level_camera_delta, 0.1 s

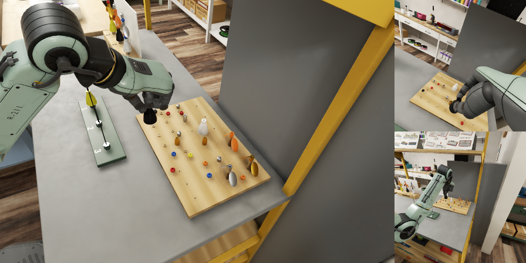R -93 370 440, -7 97 24, 88 -5 48, 0, tips 19 43 148, 21 71 150, 9 54 76, -13 51 68. Base. Camera 570, 4 72 70, 100 -6 0

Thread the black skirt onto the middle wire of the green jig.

R458480525500494502500t502511496i502488496m500500500r500500500 B500500500
